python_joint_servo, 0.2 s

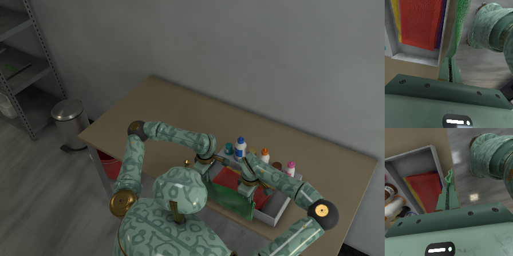R joints 129 28 -96 114 -103 104 -40, 446 -80 165, 2 1 -100, -100 -2 -2, 4. L joints 122 35 -88 117 145 -115 32, 443 118 164, 1 1 -100, -100 -1 -1, 4. Torso joints 190. Base. Camera -305 -471 1379, 55 47 -70, 59 -81 -8
right.servo_j([2.259, 0.496, -1.678, 1.982, -1.789, 1.821, -0.706])
right.gripper.move(0.004)
left.servo_j([2.135, 0.613, -1.542, 2.043, 2.534, -2.015, 0.550])
left.gripper.move(0.004)
torso.move(0.190)
base.move(0.000, 0.000, 0.000)

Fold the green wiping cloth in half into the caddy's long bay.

right.servo_j([2.233, 0.485, -1.710, 1.949, -1.839, 1.781, -0.715])
right.gripper.move(0.000)
left.servo_j([2.084, 0.611, -1.541, 2.022, 2.434, -2.003, 0.521])
left.gripper.move(0.000)
